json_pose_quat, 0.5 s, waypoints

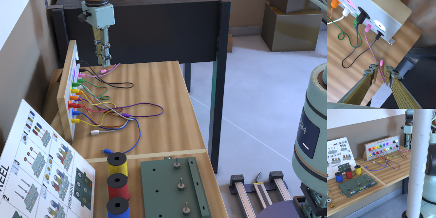R 785 -554 58, 0 0 -100, 50 -87 0, 23. Base. Camera 649 901 766, -6 -83 -56, -100 9 -2
{"arm": {"position": [0.785, -0.554, 0.058], "rotation": [0.002, -0.966, -0.258, 0.000], "gripper": 0.023}, "base": [0.000, 0.000, 0.000]}

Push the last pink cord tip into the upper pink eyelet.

{"arm": {"position": [0.786, -0.553, 0.049], "rotation": [0.000, -0.968, -0.252, 0.000]}}
